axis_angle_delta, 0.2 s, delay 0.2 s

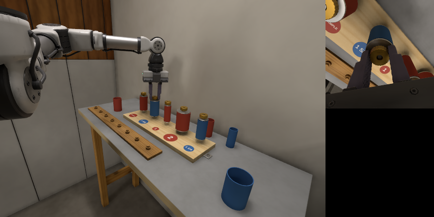R 751 -35 129, 0 0 -100, 58 -82 0, 27. Base. Camera 137 -335 327, 86 36 -35, 40 -92 4

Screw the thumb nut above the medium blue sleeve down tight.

position: 0.1 0.0 0.0; rotation: 0.00 0.00 -1.00 52.2; gripper: 1.6
